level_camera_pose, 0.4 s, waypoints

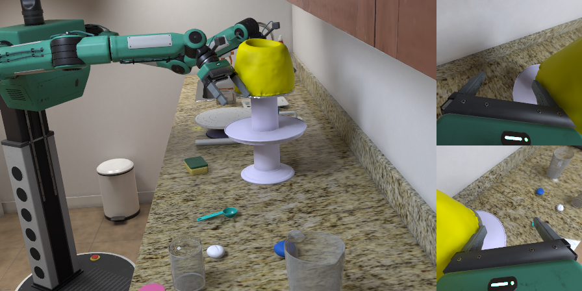R 20 376 1459, 53 73 -44, -60 -5 -80, 106. L 202 379 1724, 59 73 -35, -55 4 -84, 106. Base. Camera 687, -3 34 94, 100 8 0
R505594615553573456440495420106 L550595681559573465445504416106 B500500500

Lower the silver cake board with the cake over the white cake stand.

R506593619557572460443500418110 L548593678557572460443500418110
